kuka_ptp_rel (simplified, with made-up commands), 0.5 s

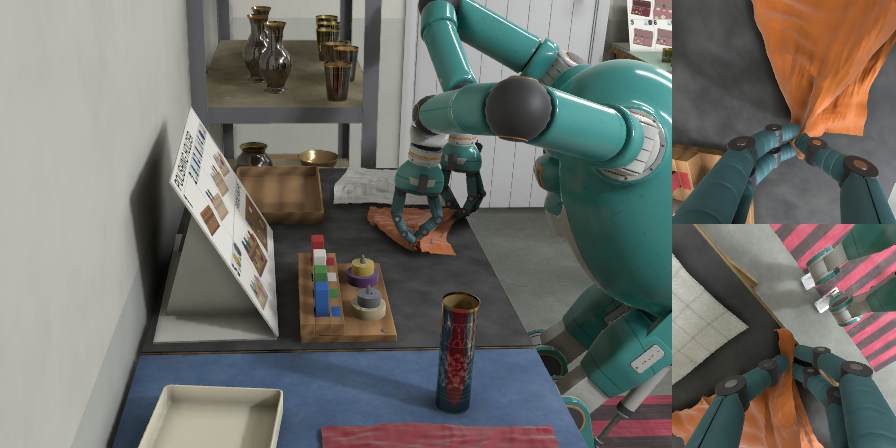R joints 147 45 -107 130 103 -58 -43, 333 -26 18, 0 1 -100, -86 52 0, 1, tips 0 -3 146, 12 19 146, -12 10 148. L joints 136 77 -102 129 -87 71 -96, 446 182 43, 15 2 -99, -98 -9 -15, 0, tips 0 18 143, 12 8 142, -12 8 143. Torso joints 345. Base. Camera 525 1621 661, 4 -92 -38, -100 -4 1

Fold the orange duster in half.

R: PTP_REL {A1 -0.16, A2 0.66, A3 0.50, A4 0.51, A5 0.93, A6 -0.07, A7 -1.03}
R: GRIP(0.0)
R: SET_thumb({thumb_x 0.0, thumb_y 12.4, thumb_z -9.7})
R: SET_index({index_x 0.0, index_y -10.6, index_z -4.4})
R: SET_middle({middle_x 0.0, middle_y -10.9, middle_z -6.3})
L: PTP_REL {A1 0.13, A2 -1.10, A3 0.36, A4 1.15, A5 -0.24, A6 0.09, A7 2.34}
